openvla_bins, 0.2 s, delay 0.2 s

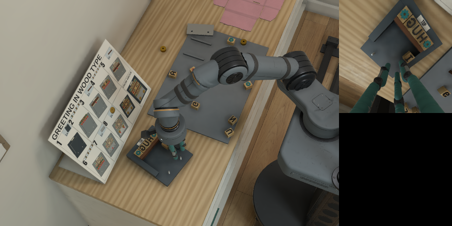R 24 134 1742, 11 50 86, -78 -49 39, 32. Base. Camera 1644, -6 -47 -88

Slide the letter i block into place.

121 123 131 128 128 128 63 128 128 128
